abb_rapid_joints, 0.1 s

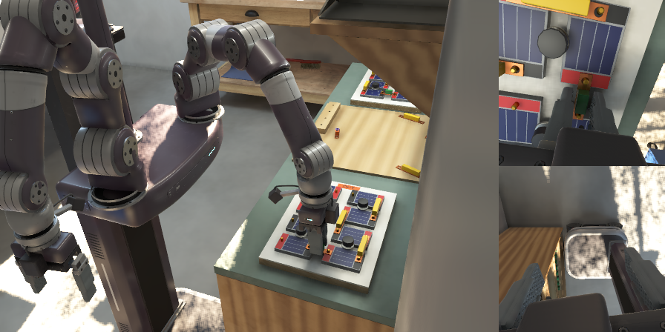R joints 80 -8 31 127 0 31 -1, 102 -423 158, 0 1 -100, -99 -17 0, 94. L joints -31 41 25 75 -2 35 31, 472 -53 51, 7 -2 -100, -2 -100 2, 22. Torso joints 726. Base. Camera 680 -792 782, -37 75 -56, 91 40 -7
T_ROB_R: MoveAbsJ [80.3,-8.0,31.2,126.7,0.5,30.6,-0.5], vmax, fine, tool0;
T_ROB_R: g_MoveTo 94.0;
T_ROB_L: MoveAbsJ [-30.9,40.8,25.2,74.8,-1.8,35.1,31.3], vmax, fine, tool0;
T_ROB_L: g_MoveTo 21.7;
Set_torso [726.0];
Set_base [0.0,0.0,0.0];

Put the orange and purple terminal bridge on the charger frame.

T_ROB_L: MoveAbsJ [-30.9,40.4,25.1,75.0,-1.8,35.3,31.3], vmax, fine, tool0;
Set_base [0.0,-0.1,0.0];
